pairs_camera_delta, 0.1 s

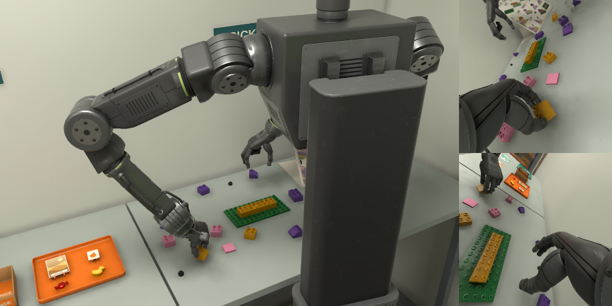R 93 34 1407, 4 88 47, -100 5 -2, 54, tips 13 6 104, 19 72 106, 5 72 105, -9 33 55, -18 33 48. L -82 264 1198, 3 88 47, -37 45 -81, 26, tips 13 -19 104, 20 -58 105, 5 -58 105, -8 -33 52, -17 -33 48. Base. Camera 817, -3 -89 -46

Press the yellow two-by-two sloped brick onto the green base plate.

R: position x=-6 y=-24 z=+8 rotation rx=-0.8 ry=-15.3 rz=-7.5 grip=+1 thumb thumb_x=+0 thumb_y=+0 thumb_z=+0 index index_x=+0 index_y=+0 index_z=+0 middle middle_x=+0 middle_y=+0 middle_z=+0 ring ring_x=+0 ring_y=+0 ring_z=+0 little little_x=+0 little_y=+0 little_z=+0 | L: position x=+31 y=-43 z=+6 rotation rx=+1.7 ry=-4.3 rz=-1.7 grip=-15 thumb thumb_x=+3 thumb_y=-29 thumb_z=-12 index index_x=-2 index_y=+17 index_z=-5 middle middle_x=+0 middle_y=+16 middle_z=-6 ring ring_x=+0 ring_y=+0 ring_z=-2 little little_x=+0 little_y=+0 little_z=-2 | base forward=+0 left=+0 turn_left=+0.0
